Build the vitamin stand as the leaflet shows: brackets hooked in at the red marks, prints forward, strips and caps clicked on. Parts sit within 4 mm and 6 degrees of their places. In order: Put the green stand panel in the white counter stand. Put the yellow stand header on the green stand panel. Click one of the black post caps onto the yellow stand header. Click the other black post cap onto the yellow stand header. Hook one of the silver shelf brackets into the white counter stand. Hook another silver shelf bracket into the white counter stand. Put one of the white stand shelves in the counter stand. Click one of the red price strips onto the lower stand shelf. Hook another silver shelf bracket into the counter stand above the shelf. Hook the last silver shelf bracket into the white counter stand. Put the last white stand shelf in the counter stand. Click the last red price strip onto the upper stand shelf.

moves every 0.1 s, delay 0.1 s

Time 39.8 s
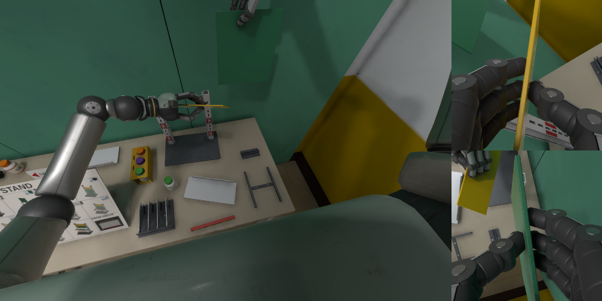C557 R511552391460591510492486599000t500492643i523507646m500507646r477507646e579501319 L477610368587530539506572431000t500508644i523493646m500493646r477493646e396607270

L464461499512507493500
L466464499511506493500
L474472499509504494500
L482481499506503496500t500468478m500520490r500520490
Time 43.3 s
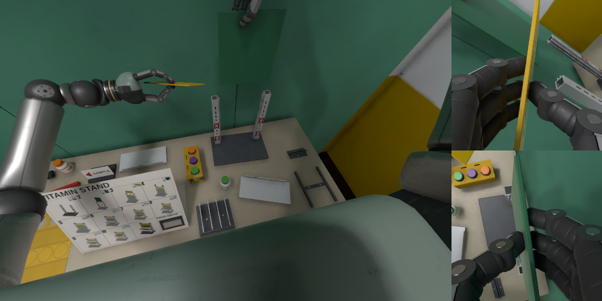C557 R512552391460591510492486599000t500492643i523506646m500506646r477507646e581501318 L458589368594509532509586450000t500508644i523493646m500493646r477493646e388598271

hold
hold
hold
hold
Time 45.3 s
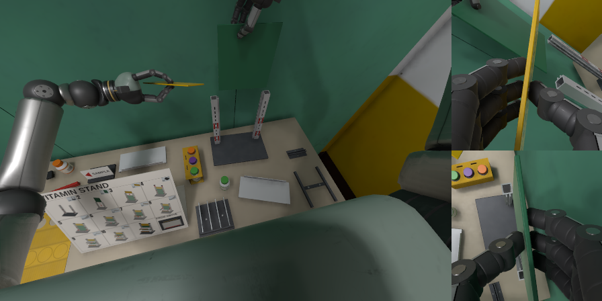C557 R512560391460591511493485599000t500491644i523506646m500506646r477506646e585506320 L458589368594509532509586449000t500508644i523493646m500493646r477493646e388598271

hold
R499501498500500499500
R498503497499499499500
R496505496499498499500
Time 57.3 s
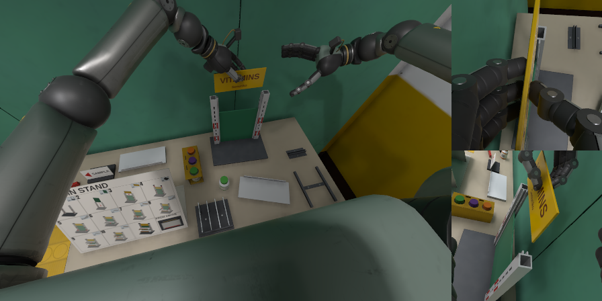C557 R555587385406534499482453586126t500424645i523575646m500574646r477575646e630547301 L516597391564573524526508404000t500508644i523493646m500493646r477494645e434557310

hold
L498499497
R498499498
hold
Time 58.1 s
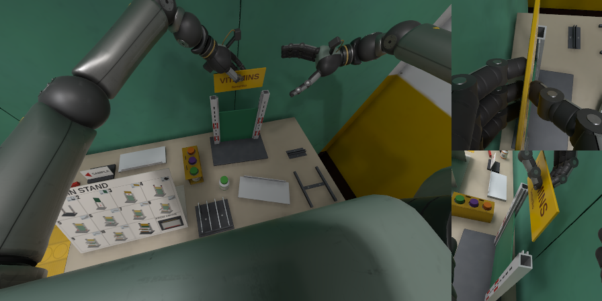C557 R555587386406534499482453586126t500424645i523575646m500574646r477575646e629547301 L515597391564573524526509404000t500508644i523493646m500493646r477494645e434557310

L504509500499502504500
L504510500499502504500
L502509498
R498498498 L500506497
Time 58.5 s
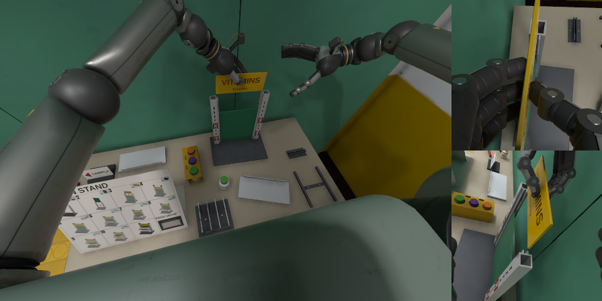C557 R555588386406534499482453586126t500424645i523575646m500574646r477575646e629547301 L517601392561577521523508403000t500508644i523493646m500493646r477494645e441553310

L498506497
L499504498
L500503497501501499500
L500503497501501498500
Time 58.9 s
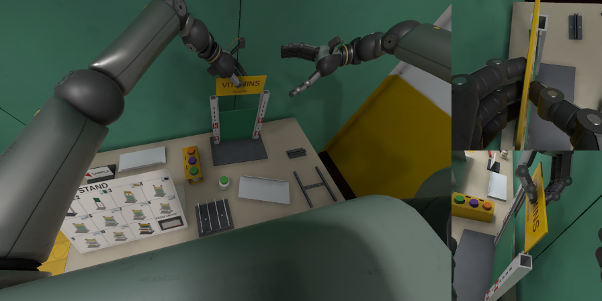C557 R555587386406534499482453586126t500424645i523575646m500574646r477575646e629547301 L517604392560577521523508403000t500508644i523493646m500493646r477494645e442554310

L498504497501500497500
L497504496500500496500
L496504497500500497500
L497503497501500498500
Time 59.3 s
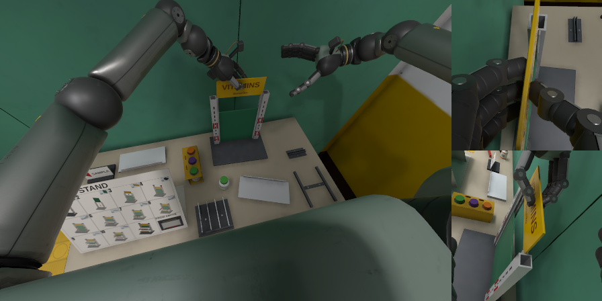C557 R555587386406534499482453586126t500424645i523575646m500574646r477575646e629547301 L517606392564574521522508403000t500508644i523493646m500493646r477494645e439558310

L499501497
hold
hold
hold
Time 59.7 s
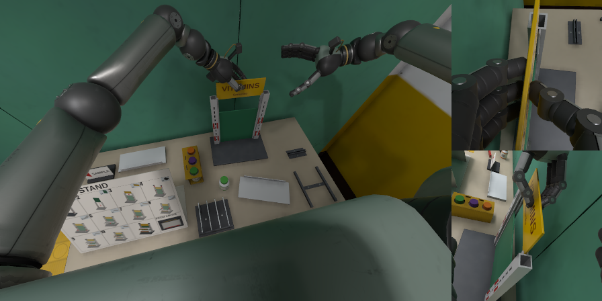C557 R555587386406534499482453586126t500424645i523575646m500574646r477575646e629547301 L517607392565573521522509403000t500508644i523493646m500493646r477494645e437560310

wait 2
L497499497
hold
L498499497
hold
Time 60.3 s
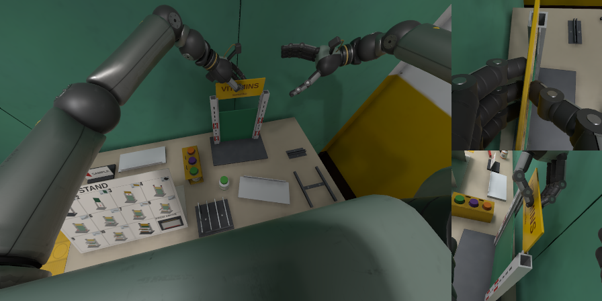C557 R555587386406534499482453586126t500424645i523575646m500574646r477575646e629547301 L517607392565573521522509403000t500508644i523493646m500493646r477494645e437560310

hold
L499506497
L499515497
L499526497t500470481i500521488m500521488r500520489
L499532498
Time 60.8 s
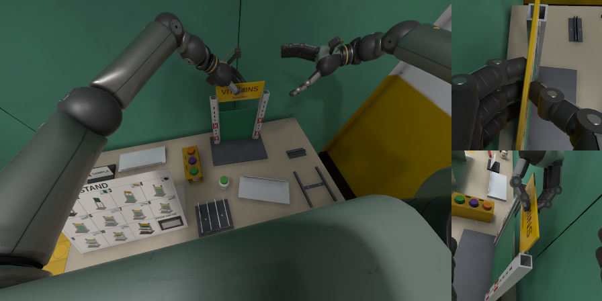C557 R555587386406534499482453586126t500424645i523575646m500574646r477575646e629547301 L517612391565573521522509403000t500508644i523493646m500493646r477494645e437562310

L499527498
L499519498
L499511497
L499508497
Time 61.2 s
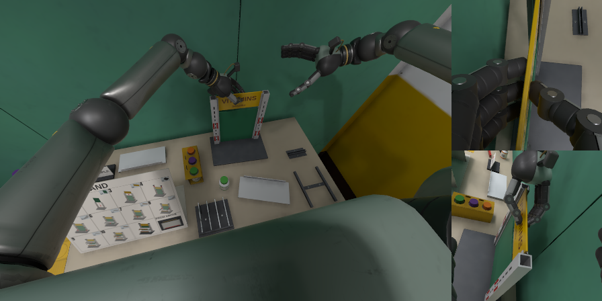C557 R555587386406534499482453586126t500424645i523575646m500574646r477575646e629547301 L517623391565573521522508403000t500508644i523493645m500493646r477494645e438568309

L499505497
L499503497
hold
hold
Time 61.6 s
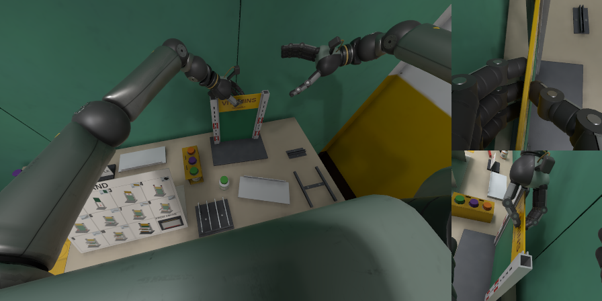C557 R555587386406534499482453586126t500424645i523575646m500574646r477575646e629547301 L517625392565573521522509403000t500508644i523493645m500493645r477494645e438570309

Ri500501500r500501500
Ri500509496r500509496
Ri500517491r500514493
Ri500523486r500517490
Ri500518488r500514491
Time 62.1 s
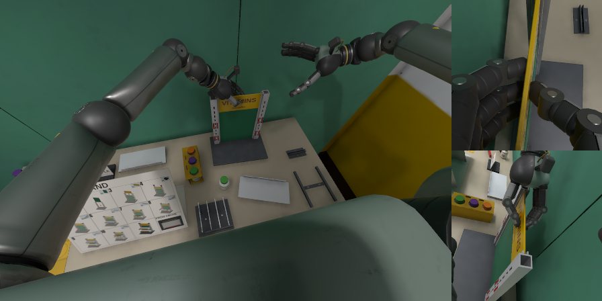C557 R555587386406534499482453586126t500424644i523586641m500574646r477585642e629547301 L517625392565573521522509403000t500508644i523493645m500493645r477494645e438570309

Ri500512491r500512491
Ri500506495r500508494
Rr500506496
hold
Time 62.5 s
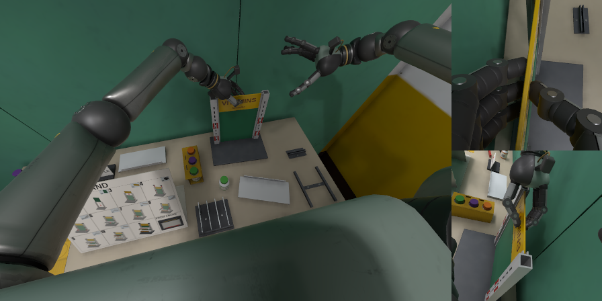C557 R555587386406534499482453586126t500424645i523602630m500574646r477600631e629547301 L517625392565573521522509403000t500508644i523493645m500493645r477494645e438570309

Rr500503498 Lt500484492i500511495m500511495r500511495
Lt500499500i500501500m500501500r500501500
Lt500501500i500499500m500499500r500499500
hold
Lt500500499i500499499m500499499r500499499
Lt500500499
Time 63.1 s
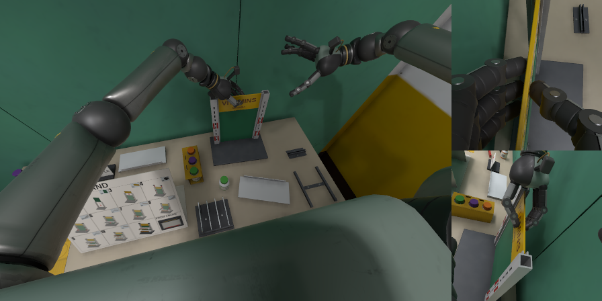C557 R555587386406534499482453586126t500424645i523602629m500574646r477603629e629547301 L517625392565573521522509403001t500511645i523492646m500492646r477492646e438570309

Lt500504500i500495500m500495500r500495500
Lt500508501i500492501m500492501r500492501
hold
Lt500504501i500496501m500496501r500496501
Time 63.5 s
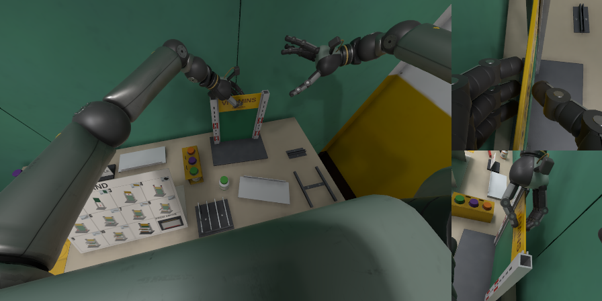C557 R555587386406534499482453586126t500424645i523602629m500574646r477603629e629547301 L517626391565573521522508403012t500515645i523486646m500486646r477486646e438570308

Lt500502500
hold
L500498498
L499497498
L499493497
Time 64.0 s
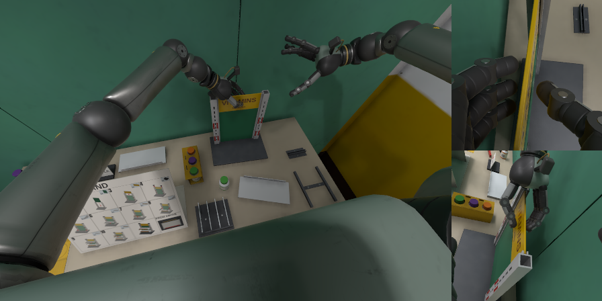C557 R555587386406534499482453586126t500424645i523602629m500574646r477603629e629547301 L517625392565573521522508403017t500518645i523484647m500484647r477484647e438570308

L499489496
L499484497
L499479497
L499475496e500484503
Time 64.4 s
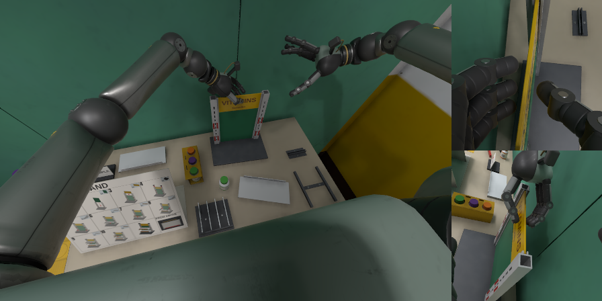C557 R555587386406534499482453586126t500424645i523602629m500574646r477603629e629547301 L517620391565573521522509403017t500518645i523483647m500484647r477484647e438568309

L499471496
L500469495
L501469492
L501482486
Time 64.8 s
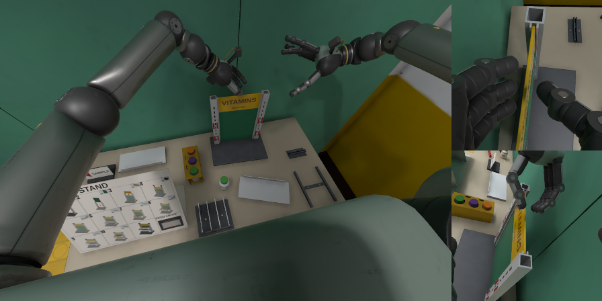C557 R555587386406534499482453586126t500424645i523602629m500574646r477603629e629547301 L517608390565573521522509403017t500518645i523483647m500484647r477484647e436562309

L503503479
L503517479500500499500
L502518483
L501512488
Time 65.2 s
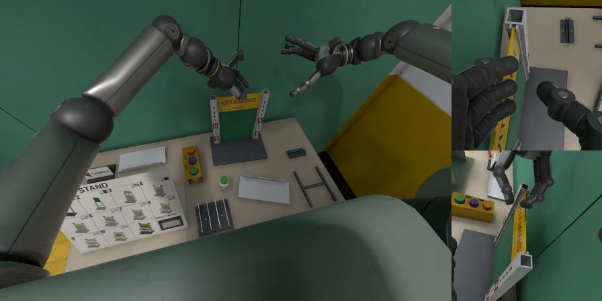C557 R555587386406534499482453586126t500424645i523602629m500574646r477603629e629547301 L518610383565573522523509403017t500518645i523483647m500484647r477484647e430567308

hold
L500500497
hold
hold
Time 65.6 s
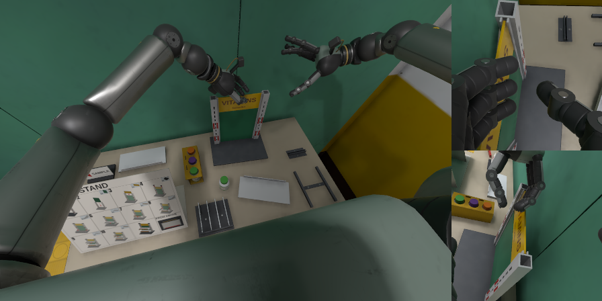C557 R555587386406534499482453586126t500424645i523602629m500574646r477603629e629547301 L519612381565573521522508403017t500518645i523483647m500484647r477484647e428571307

hold
Li500499500r500499500
Lt500508503i500488503m500492502r500488503
Lt500525506i500461504m500473505r500461504
Lt500541504i500436495m500455503r500436495
Lt500546498i500431481m500453497r500431481
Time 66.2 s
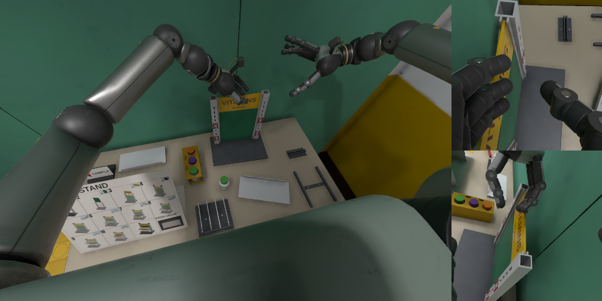C557 R555587386406534499482453586126t500424645i523602629m500574646r477603629e629547301 L519612381565573521522508403034t500526648i523470650m500474649r477470650e428571307

R499499499 Lt500534496i500452479m500467495r500440479
Lt500523494
Li500489492r500488491
Lm500498499
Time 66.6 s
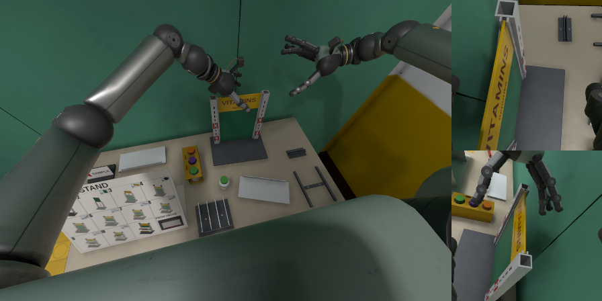C557 R555587386406534499482453586126t500424645i523602629m500574646r477603629e629547301 L519612382565573521522508403123t500569647i523403633m500428648r477403633e429571307

Lt500504499
L499498497t500497499m500501499
L499494498t500493500m500505500
L499488499t500490500m500508500
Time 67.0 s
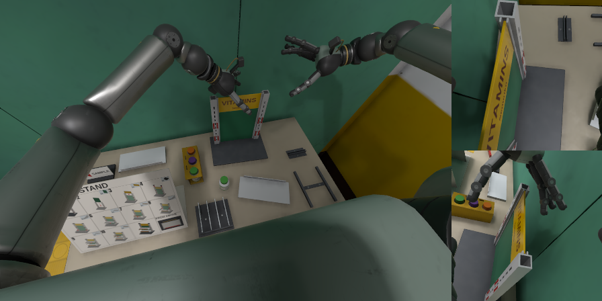C557 R555587386406534499482453586126t500424645i523602629m500574646r477603629e629547301 L519612381565573521522508403126t500574645i523397629m500427647r477398630e428571307

L499481498t500490500m500510500
L499476498t500491500m500510500
L500478498t500493500m500510500
L500484497t500494500m500510500
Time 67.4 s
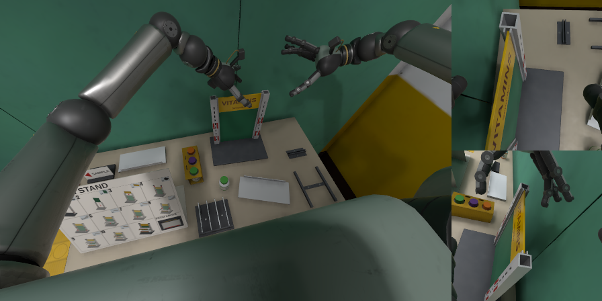C557 R555587386406534499482453586126t500424645i523602629m500574646r477603629e629547301 L519605381565573521522508403106t500562645i523397629m500438647r477398629e429567308

L499492498t500495500m500511500
Lt500494499m500511499
Lt500493499m500511499
Lt500493499m500511500
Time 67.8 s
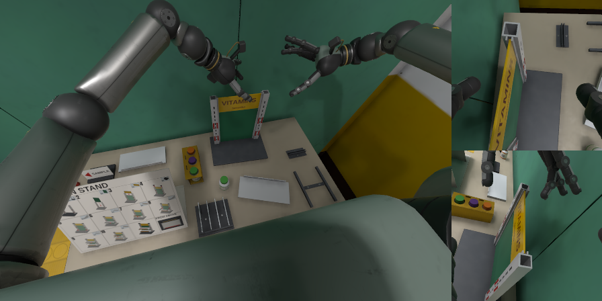C557 R555587386406534499482453586126t500424645i523602629m500574646r477603629e629547301 L519601382565573521522508403087t500556646i523397629m500451647r477398629e429565308

Lt500492500m500505501
Lt500492500m500505500
Lt500491500m500504500
Lt500491500
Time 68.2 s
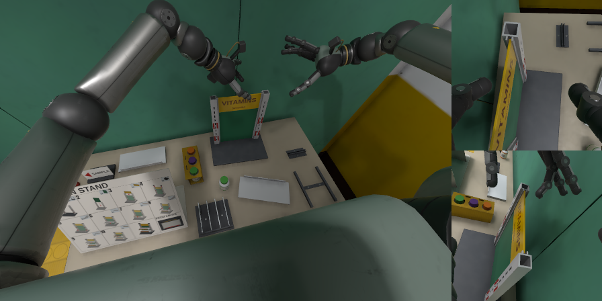C557 R555587386406534499482453586126t500424645i523602629m500574646r477603629e629547301 L519601381565573521522508403070t500548645i523397629m500460647r477398629e429565308

Lt500498500m500508499
Lm500501500
Lt500498500 B500502500
Lt500496500 B498507500
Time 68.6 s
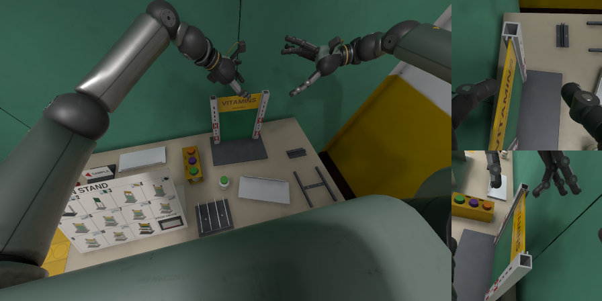C557 R555587386406534499482453586126t500424645i523602629m500574646r477603629e629547301 L519601381565573521522508403058t500542645i523397629m500466646r477398629e429565308

B496514500
B495520500
B493526500
B492532500
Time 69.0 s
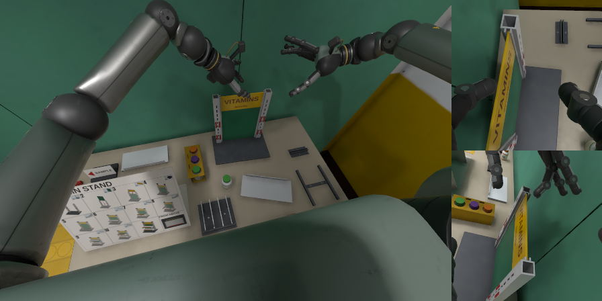C557 R554588385406534499482453586126t500424645i523602629m500574646r477603629e628546300 L518601381565573521522508403057t500539645i523397629m500464647r477398629e427565307

B490539500
B489543500
B487548501
L499498497 B486552501
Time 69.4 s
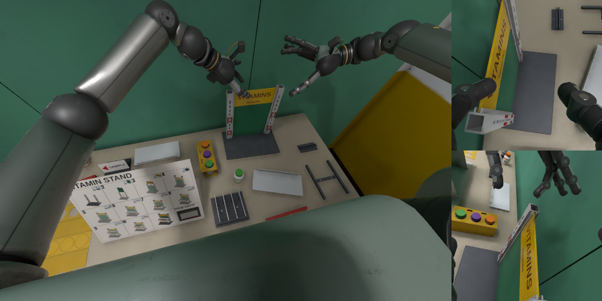C557 R555587385406534499482453586126t500424645i523602629m500574646r477603629e629546300 L518601381565573521522508403057t500538645i523397629m500464647r477398629e428565308

B485556500
B485559500
B484563500
B483566500
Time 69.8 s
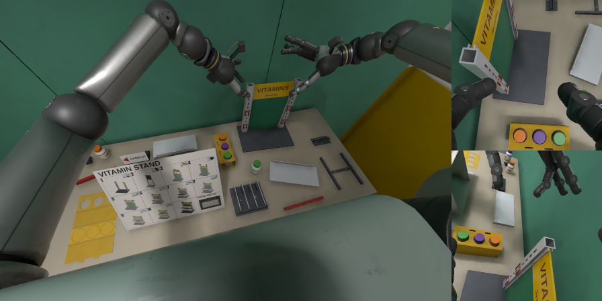C557 R555587386406534499482453586126t500424645i523602629m500574646r477603629e629547301 L518601381565573521522508403057t500538645i523397629m500464647r477398629e428565308

B483567500
B482568500
B482569500
B482570500
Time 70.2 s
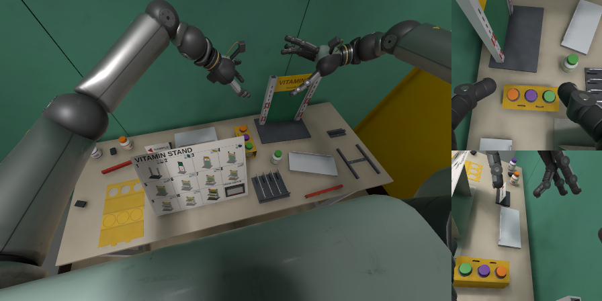C557 R555587386406534499482453586126t500424645i523602629m500574646r477603629e629547301 L519601381565573521522508403057t500538645i523397629m500464647r477398629e429565308

B482568500
B482567500
B483567500
B484564500
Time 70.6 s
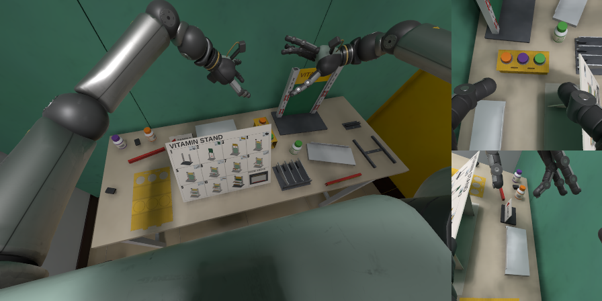C557 R555587386406534499482453586126t500424645i523602629m500574646r477603629e630547301 L519601381565573521522508403057t500538645i523397629m500464647r477398629e429565308

B484561500
B485557500
B486555500
B487551500
